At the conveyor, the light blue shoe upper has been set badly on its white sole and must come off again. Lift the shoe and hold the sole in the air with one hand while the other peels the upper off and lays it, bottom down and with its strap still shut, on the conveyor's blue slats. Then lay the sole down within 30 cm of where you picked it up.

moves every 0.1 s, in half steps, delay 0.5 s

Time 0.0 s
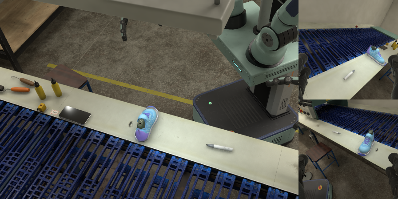C549 R466756579531549419405516474152t500408677i515590678m485590678e512673668 L598756454409530471462467586153t500592677i515409678m485409678e630660509

hold
R501502497t500504500i500497500m500497500 L496500500t500496500i500504500m500504500
R499504491503502501500t500507500i500493500m500493500 L489502502499504498500t500493500i500508500m500508500
R500506484t500509500i500490500m500490500 L486504504497506499500t500490500i500510500m500510500
R500506481503504501500t500510500i500490500m500490500 L485504502497506499500t500490500i500510500m500510500
R500512468505506501500t500509500i500490500m500490500 L471506506496508498500t500491500i500510500m500510500
R499522447509510504500t500507499i500490499m500490499 L448510510495516496500t500493500i500510500m500510500
R500532426512514505500t500506499i500490499m500490499 L425516511492524495500t500494500i500510500m500510500
R501536411515516505500t500506500i500490500m500490500 L408520513489528493500t500494500i500510500m500510500
R500536405515518505500t500507500i500490500m500490500 L401522517486532492500t500493500i500511500m500511500
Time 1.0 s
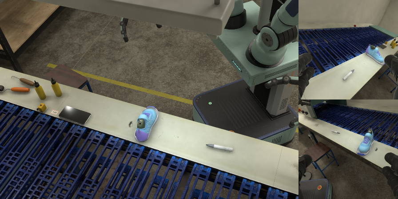C549 R466757576529551419404516476138t500419677i515579679m485579679e512673666 L595757455409531474464468588137t500581677i515421678m485421678e630660508

R499538403515518505500t500508500i500495500m500495500 L397522519486532492500t500493500i500511500m500511500
R499540403516518507500t500508500i500495500m500495500 L396522517489532493500t500492500i500511500m500511500
R500540402517520506500t500508500 L396522517489532493500t500492500i500511500m500511500
R499538401517520506500t500503501i500494500m500494500 L398522516486532492500t500492500i500511500m500511500
R499538401516518507500t500497500i500499500m500499500 L398522516486532492500t500491500i500505500m500505500
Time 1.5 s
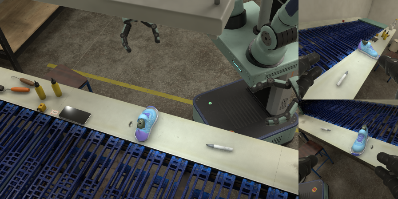C549 R465765557518560422402515489110t500430677i515563678m485563678e511673655 L575762459406534492483478596110t500570677i515437678m485437678e629660506

R499538401516518507500t500499500 L396520517486532492500t500491500i500505500m500505500
R498540402516520507500t500501500i500499500m500499500 L395520518486532492500t500491500
R499538401516520507500t500511500i500493500m500493500 L396522517486530492500t500501500i500501500m500501500
R500538402516518507500t500503500i500501500m500501500 L396522517486530492500t500494499i500506499m500506499e473534446
R501536407516516507500i500502500m500502500 L396522517488532491500t500498500i500501500m500501500
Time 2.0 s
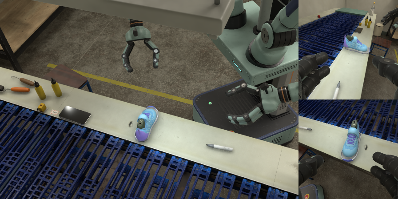C549 R464776531504572430401511506097t500438677i515557678m485557678e511675633 L547768464410540516512489599082t500557677i515453678m485453678e626665497

R500532417513516506500 L396520517488532491500t500495500
R500524437509512504500t500499500 L402518516487528494500i500498500m500498500
R499514463505508504500i500501500m500501500 L418516514488524495500
R499508479502504503500 L443512510491516496500
R500504484501504502500 L466506506495510496500
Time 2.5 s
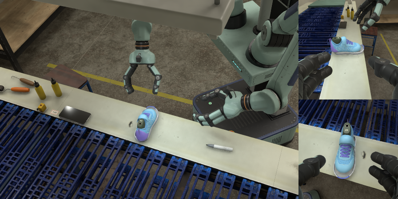C549 R464787506490581442403504523092t500442677i515556678m485556678e521682601 L519774469421549536541499591069t500549677i515458678m485458678e618673483

R499504491503502501500 L481502504
R500502496 L485502502497504499500
L490502503
R500500500
L500500500
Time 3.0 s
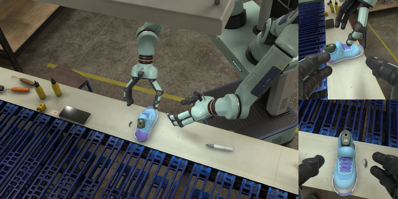C549 R463791496484584448405501530094t500441677i515557678m485557678e528689588 L501778473432556547558504581069t500547677i515456678m485456678e606681475

hold
hold
R499504498502500499500
R498510497506500499500
R495520491513500495500
R492528486519500493500
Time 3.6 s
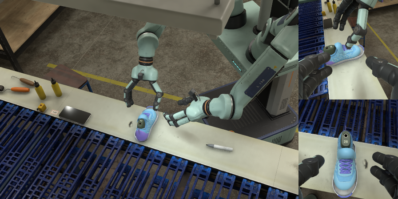C549 R463791495484584448405500530094t500441677i515557678m485557678e529689587 L498779473433557547560504580069t500547677i515456678m485456678e604682474

R493534483524500490500
R493538481525500492500
R493542483525500492500
R495550487521500492500
R495556487518500494500
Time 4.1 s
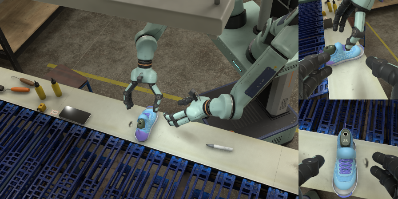C549 R462795493487589456405501530094t500441677i515557678m485557678e529696580 L498779473433557547560504580069t500547677i515456678m485456678e604682474

R497554490516500495500
R499550494510500497500
R498542497505500497500
R499534498
R499524498502500499500
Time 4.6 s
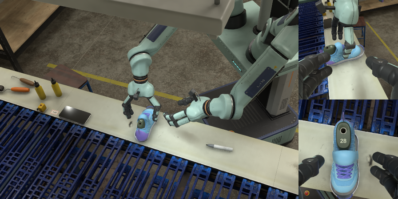C549 R461808490494597476405501530094t500441677i515557678m485557678e525720569 L498779473433557547560504580069t500547677i515456678m485456678e604682474

hold
hold
R500500500
hold
R500502500
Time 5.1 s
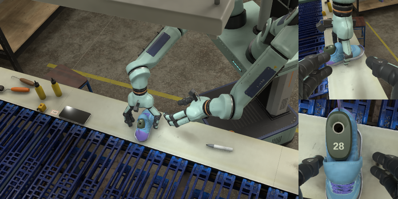C549 R461818489496598482405502530094t500441677i515557678m485557678e521735568 L498779473433557547560504580069t500547677i515456678m485456678e604682474

R500504500
R500508500
R500510500
R500510500
R500500500
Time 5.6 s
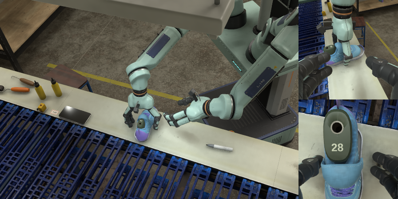C549 R461819489496598482405502530094t500441677i515557678m485557678e521735568 L498779473433557547560504580069t500547677i515456678m485456678e604682474

hold
hold
hold
hold
hold
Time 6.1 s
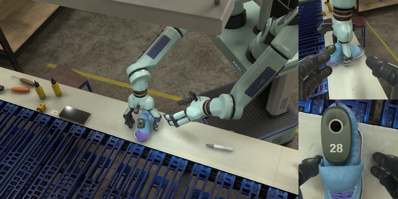C549 R461820489496598482405502530094t500441677i515557678m485557678e521736568 L498779473433557547560504580069t500547677i515456678m485456678e604682474

hold
R500502500t500502500i500498500m500498500
Rt500505500i500495500m500495500
hold
Ri500495500m500495500
Rt500503499i500495500m500495500
Rt500504499i500495500m500495500
Rt500504500i500495500m500495500
Rt500505500i500495500m500495500
Rt500505500i500495500m500495500
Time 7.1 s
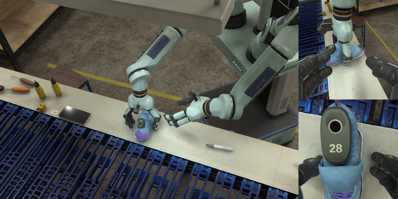C549 R461820489496598482405502530087t500445677i515553678m485555678e520736568 L498779473433557547560504580069t500547677i515456678m485456678e604682474

Rt500499500i500495500m500495500
Rt500499500i500495500m500495500
Ri500495500m500495500
Ri500495500m500495500
Ri500495500m500495501
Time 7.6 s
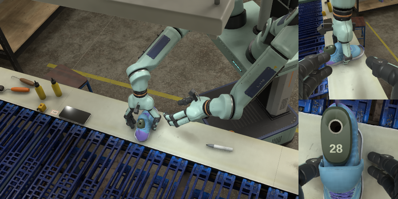C549 R461820489496598482405502530076t500450676i515546678m485550678e521736568 L498779473433557547560504580069t500547677i515456678m485456678e604682474

Ri500495500m500495501
Ri500495500m500495500
Ri500495500m500495500
Ri500500499m500495500
Ri500501500m500495500
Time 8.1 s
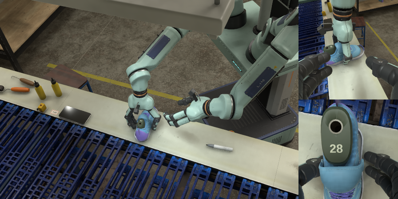C549 R461820489496598482405502530070t500449676i515539678m485545678e520736568 L498779473433557547560504580069t500547677i515456678m485456678e604682474

Rt500501500i500498500m500499500
Rt500510499i500491498m500493499
Rt500520497i500485496m500486497
Rt500526495i500481495m500481496
Rt500524496i500481495
Rt500524496i500479495m500480496
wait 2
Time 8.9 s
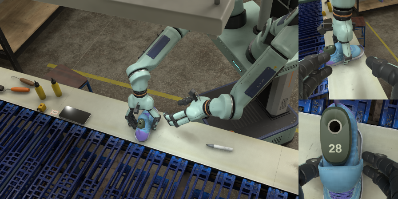C549 R461820489496598482405502530064t500451676i515535678m485540678e520736568 L498779473433557547560504580069t500547677i515456678m485456678e604682474

R500494500i500480495
R500484500500498500500
R502470499500494500500
R503460501499488503500
R504458502499478503500
R505464504499470503500
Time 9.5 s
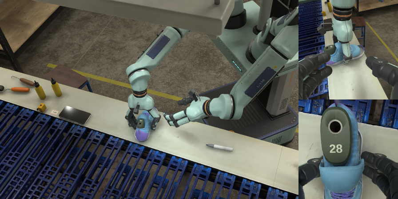C549 R461820489497598482405502530062t500452676i515534678m485539678e520736568 L498779473433557547560504580069t500547677i515456678m485456678e604682474

R506472506499466503500
R508474505499466503500
R508476505499464503500
R506476506499464503500
R506476506499464503500
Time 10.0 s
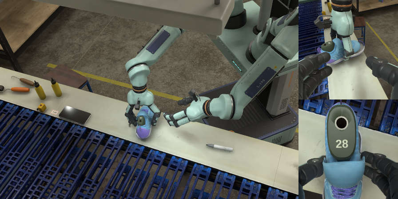C549 R462812489498598481401501515061t500452676i515533678m485538678e521731569 L498779473433557547560504580069t500547677i515456678m485456678e604682474

R509476507499466503500
R508476505499466503500
R508478505499464503500
R508478505498464501500
R508476505498464501500
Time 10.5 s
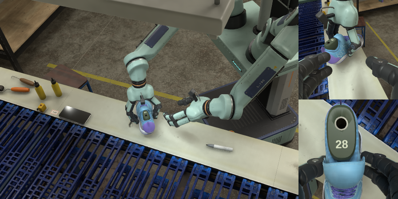C549 R463806490501598480402497482061t500452676i515533678m485538678e520725571 L498779473433557547560504580069t500547677i515456678m485456678e604682474

R508476505499466503500
R508478505499466503500
R508478505499468503500
R506480506499470503500
R505484504498478501500
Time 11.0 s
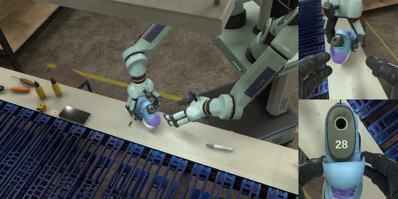C549 R465800491505598480413495451061t500452676i515533678m485538678e519722573 L498779473433557547560504580069t500547677i515456678m485456678e604682474

R502490503500486500500
R501492502500492500500
R503494501500494500500
hold
hold
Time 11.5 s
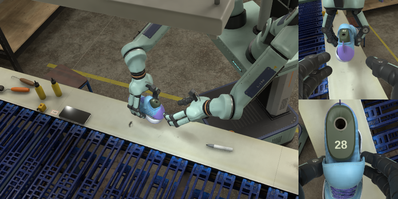C549 R467796492508598481430492429061t500452676i515533678m485538678e518720574 L498779473433557547560504580069t500547677i515456678m485456678e604682474

hold
L492506507
L482512513
L468520524
L457528530
L450532537
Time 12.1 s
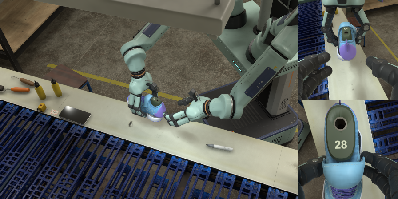C549 R467795492509598481433492426061t500452676i515533678m485538678e518721574 L498779473433557547560504580069t500547677i515456678m485456678e604682474

L448530538
L455520534
L467512527t500498499i500502500m500502500
L475506521t500495499i500505500m500505500
L481504516t500495500
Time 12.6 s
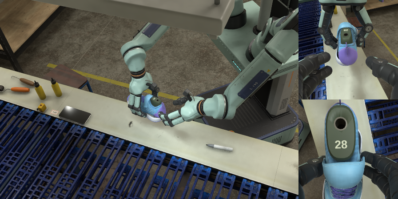C549 R467795492508598481433492426061t500452676i515533678m485538678e518721574 L491784478433557548560504580069t500547677i515456678m485456678e598687471

L489502509t500495500i500505500m500505500
Lt500495500i500505500m500505500
Lt500495500i500505500m500505500
Lt500495500i500505500m500505500
Lt500495500i500505500m500505500
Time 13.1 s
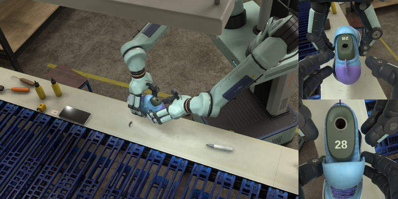C549 R467795492508598481433492426061t500452676i515533678m485538678e518721574 L481789486433557547560504580063t500543676i515458678m485458678e592690470

Lt500495500i500505500m500499500
Lt500501500i500505500m500499500
Lt500496499i500503499m500505499
Lt500486496i500510497m500513497
Rt500526495i500482495m500483496 Lt500477492i500516495m500518495
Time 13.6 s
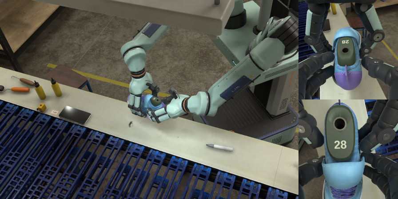C549 R467795492509598481433492426061t500452676i515533678m485538678e518721574 L480789486433557547560504580049t500536676i515465678m485464678e591690470

Lt500476492i500518495m500519495
Lt500477492i500519495m500519495
Lm500519495
L500498500t500479493
hold
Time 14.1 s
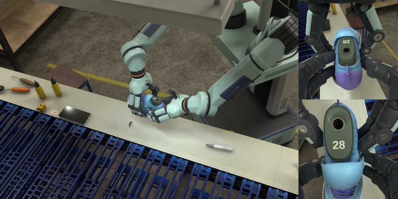C549 R467795492509598481433492426061t500452676i515533678m485538678e518721574 L480789486433557547560504580043t500533676i515469678m485466678e591690470

hold
hold
L500496500
hold
hold
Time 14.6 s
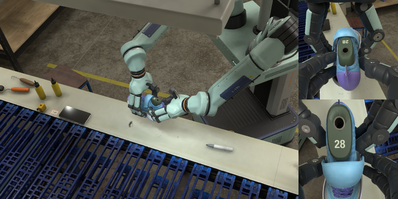C549 R467795492509598481433492426061t500452676i515533678m485538678e518721574 L480789487433557547560504580036t500529675i515472677m485470677e591690470

hold
L505490497502504503500
L508482493503506505500
L512482486507508508500
L519486482509508511500
L534490466511508514500
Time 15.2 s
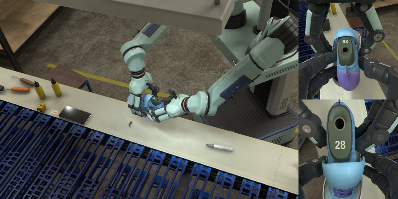C549 R467795492509598481433492426061t500452676i515533678m485538678e518721574 L480789486433557547560504580035t500528675i515472677m485471677e591690470

L546492456513508513500
L553490452511504510500
L556490453
L556488453500500500500
L554488450498500497500
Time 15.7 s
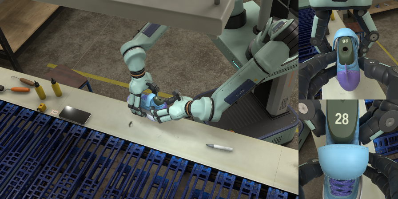C549 R467795492509598481433492426061t500452676i515533678m485538678e518721574 L484785482432549555565505576035t500528675i515472677m485471677e596693466

L546494433497494495500
L536500416497488495500
L515512403498480497500
L491524403499474498500
L480544407500474500500
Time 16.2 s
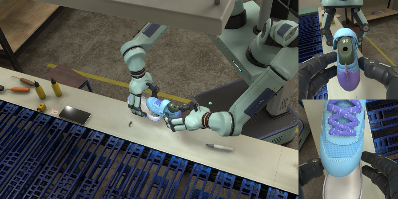C549 R467795492509598481433492426061t500452676i515533678m485538678e518721574 L499782469432546557566504575035t500528675i515472677m485471677e604694465

L478562415500476500500
L481578428502478499500
L483586440500480500500
L486590453500482500500
L489586462500486500500
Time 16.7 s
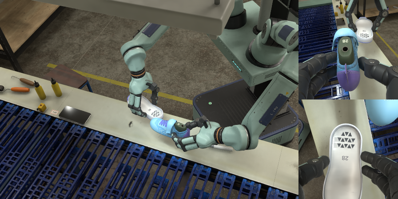C549 R467795492509598481433492426061t500452676i515533678m485538678e518721574 L501788444425549544552503586035t500528675i515472677m485471677e606699461

L494570478
L497550490498496501500i500516494m500515496
L499532498
L500520500
L500510500
